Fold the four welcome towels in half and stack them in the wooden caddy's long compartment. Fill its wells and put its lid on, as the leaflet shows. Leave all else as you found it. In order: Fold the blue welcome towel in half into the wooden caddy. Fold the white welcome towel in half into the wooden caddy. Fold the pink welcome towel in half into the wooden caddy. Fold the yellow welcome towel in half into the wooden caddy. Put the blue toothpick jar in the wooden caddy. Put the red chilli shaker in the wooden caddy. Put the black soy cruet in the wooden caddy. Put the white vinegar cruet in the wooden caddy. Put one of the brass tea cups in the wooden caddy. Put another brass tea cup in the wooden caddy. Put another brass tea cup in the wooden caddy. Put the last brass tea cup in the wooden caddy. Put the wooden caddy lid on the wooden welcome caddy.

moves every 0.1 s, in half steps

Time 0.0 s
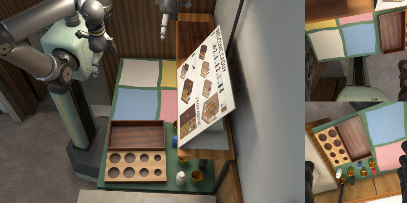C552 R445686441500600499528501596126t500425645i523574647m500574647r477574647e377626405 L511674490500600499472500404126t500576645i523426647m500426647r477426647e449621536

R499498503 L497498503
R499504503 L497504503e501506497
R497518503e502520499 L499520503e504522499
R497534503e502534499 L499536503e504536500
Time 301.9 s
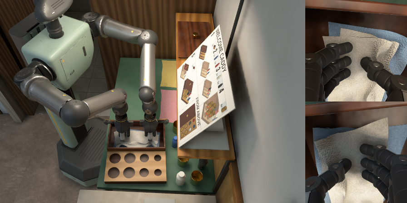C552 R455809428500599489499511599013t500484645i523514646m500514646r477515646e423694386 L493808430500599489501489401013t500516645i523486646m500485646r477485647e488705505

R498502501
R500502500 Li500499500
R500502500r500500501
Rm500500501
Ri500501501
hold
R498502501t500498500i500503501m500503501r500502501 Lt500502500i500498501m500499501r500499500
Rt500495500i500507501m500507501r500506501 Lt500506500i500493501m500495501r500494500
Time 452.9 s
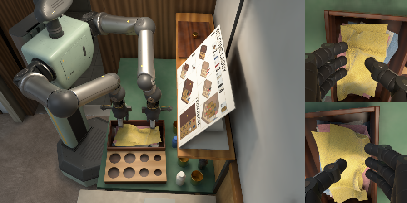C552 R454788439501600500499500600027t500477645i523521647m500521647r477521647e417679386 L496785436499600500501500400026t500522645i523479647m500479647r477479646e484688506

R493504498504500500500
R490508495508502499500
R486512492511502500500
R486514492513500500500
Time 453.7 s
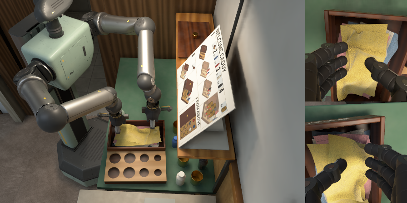C552 R450794436500599517500483599027t500477645i523521647m500521647r477521647e407687374 L496785436499600500501500400026t500522645i523479647m500479647r477479646e485688506

R492522495515500499500
R494522496513500500500
R495522498509500501500
R498522501504500500500
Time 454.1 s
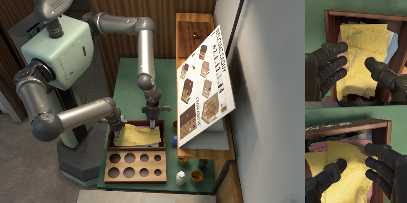C552 R448799435499596527500473596027t500477645i523521647m500521647r477521647e403693369 L496785436500600500501500400026t500522645i523479647m500479647r477479646e485688506

R499518503502500499500
R499512503
R498510501
hold
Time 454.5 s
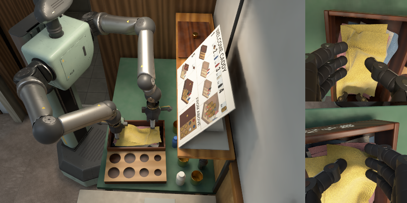C552 R448803435500596528500472596027t500477645i523521647m500521647r477521647e403695369 L496785436499600500501500400026t500522645i523479647m500479647r477479646e485688506

hold
hold
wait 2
R499500503
R499502503
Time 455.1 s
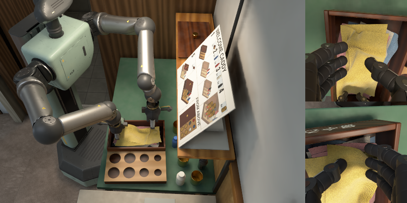C552 R448803435500596527500473596027t500477645i523521647m500521647r477521647e403695369 L496785436499600500501500400026t500522645i523479647m500479647r477479646e485688506

R499504503
R499504503
R499504503
hold
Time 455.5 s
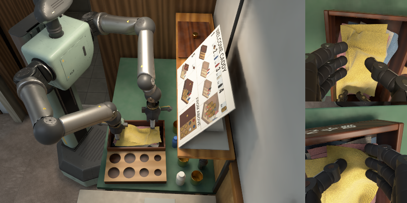C552 R448804435500596527500473596027t500477645i523521647m500521647r477521647e403696369 L496785436499600500501500400026t500522645i523479647m500479647r477479646e485688506

R499502503
R499504503
R498504501
R498502501
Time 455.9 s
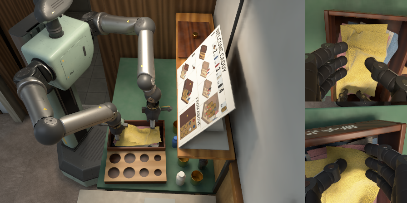C552 R448805434500596527500473596027t500477645i523521647m500521647r477521647e404697369 L496785436499600500501500400026t500522645i523479647m500479647r477479646e485688506

R499502503
R499504503
R499504503
R501502502
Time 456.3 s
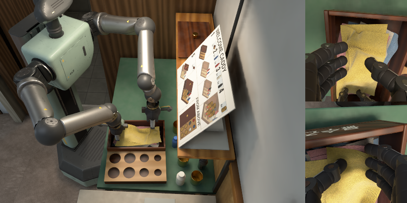C552 R448806434500596527500473596027t500477645i523521647m500521647r477521647e404697369 L496785436499600500501500400026t500522645i523479647m500479647r477479646e485688506

R501502502
R499502503
R499498503
hold
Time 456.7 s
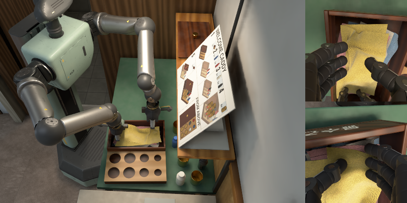C552 R448807434500596527500473596026t500477645i523521647m500521647r477521647e404698369 L496785436499600500501500400026t500522645i523479647m500479647r477479646e485688506

Rt500500499
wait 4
R498498501t500500501
R499500498
R501500497
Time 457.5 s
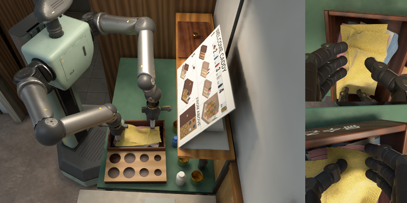C552 R448807434500596527500473596026t500478645i523521647m500521647r477521647e404698369 L496785436499600500501500400026t500522645i523479647m500479647r477479646e485688506

R500500496
R502500493
R501500491t500499500
R501500491
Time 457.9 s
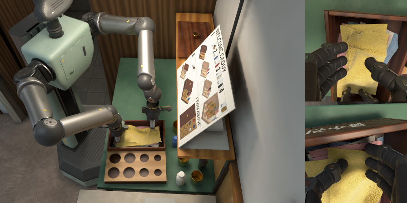C552 R449807432500596527500473596025t500478645i523521647m500521647r477521647e403698368 L496785436499600500501500400026t500522645i523479647m500479647r477479646e485688506

R501500491
R502500493t500498500
R502500493
R501500491
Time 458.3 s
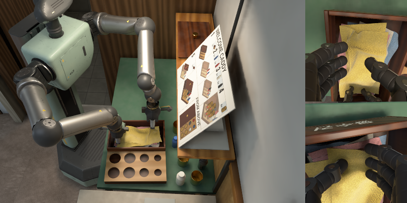C552 R449807430500596527500473596025t500478644i523521647m500521647r477521647e402698368 L496785436499600500501500400026t500522645i523479647m500479647r477479646e485688506

R503498490t500497501
R502498493
R502500493
R500500496
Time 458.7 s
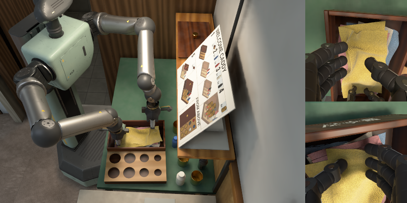C552 R450807428500596527500473596026t500478645i523521647m500521647r477521647e401698367 L496785436499600500501500400026t500522645i523479647m500479647r477479646e485688506

R501498497t500497501
hold
hold
R499500503
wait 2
R500500504
R498500507
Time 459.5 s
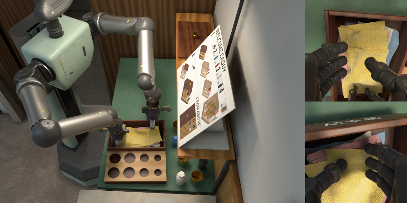C552 R450807428500596527500473596026t500477645i523521647m500521647r477521647e401698367 L496785436500600500501500400026t500522645i523479647m500479647r477479646e485688506

R497498510
R498498511
R497500514
R497500516
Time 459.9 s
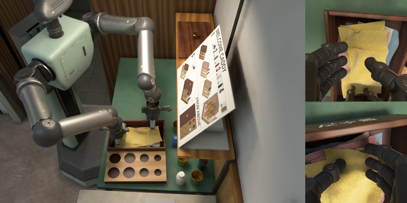C552 R450807429500596527500473596028t500475645i523521647m500521647r477521647e402698367 L496785436499600500501500400026t500522645i523479647m500479647r477479646e485688506

R497500516t500501500
R496500517
R496500518
R497498516
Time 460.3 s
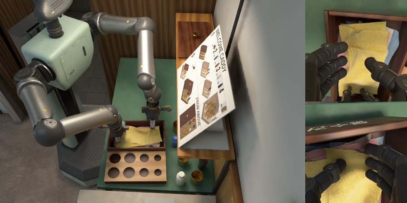C552 R449807432500596527500473596028t500476645i523521647m500521647r477521647e403698368 L496785436499600500501500400026t500522645i523479647m500479647r477479646e485688506

R497498514t500501499
R499500513
R498500511t500502499
R499498509
